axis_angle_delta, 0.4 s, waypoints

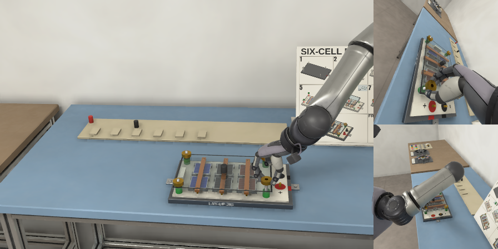R 418 -32 70, 1 4 -100, 99 17 2, 20, tips 13 23 104, 20 57 105, 5 56 104, -8 36 47. Base. Camera -166 706 694, 68 -57 -45, -66 -75 -5

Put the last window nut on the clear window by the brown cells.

position: 0.0 0.0 -1.1; gripper: 0.7; thumb: 0.1 1.0 -0.3; index: -0.1 -0.5 -0.1; middle: 0.0 -0.3 0.0; ring: 0.0 -0.1 0.1
base: 0.0 0.0 0.0
